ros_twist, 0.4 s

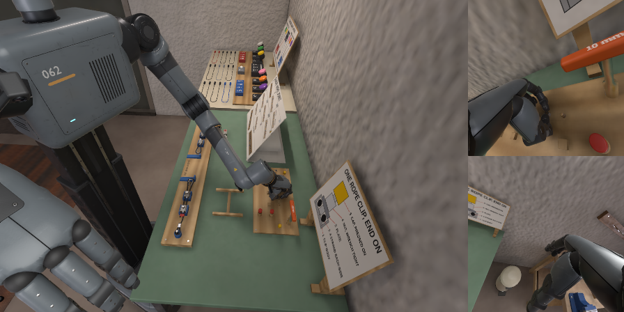R 477 -283 532, 0 0 -100, 100 0 0, 96, tips 17 -13 122, 29 106 123, 6 107 125, -18 107 121. L 571 315 11, 0 1 -100, -58 -82 0, 0, tips 17 -34 107, 25 -55 109, 6 -44 68, -13 -42 61. Base. Camera 671 -299 794, -34 65 -68, 88 47 2

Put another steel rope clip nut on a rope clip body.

right_twist: {linear: {x: 0.000, y: 0.000, z: 0.000}, angular: {x: 0.00, y: 0.00, z: 0.00}}
right_gripper: {position: 0.096}
right_thumb: {thumb_x: 0.000, thumb_y: 0.000, thumb_z: 0.000}
right_index: {index_x: 0.000, index_y: 0.000, index_z: 0.000}
right_middle: {middle_x: 0.000, middle_y: 0.000, middle_z: 0.000}
right_ring: {ring_x: 0.000, ring_y: 0.000, ring_z: 0.000}
left_twist: {linear: {x: 0.001, y: 0.002, z: 0.008}, angular: {x: 0.00, y: 0.00, z: 0.00}}
left_gripper: {position: 0.000}
left_thumb: {thumb_x: 0.000, thumb_y: 0.000, thumb_z: 0.000}
left_index: {index_x: 0.000, index_y: 0.000, index_z: 0.000}
left_middle: {middle_x: 0.000, middle_y: 0.000, middle_z: 0.000}
left_ring: {ring_x: 0.000, ring_y: 0.000, ring_z: 0.000}
cmd_vel: {linear: {x: 0.000, y: 0.000}, angular: {z: 0.000}}
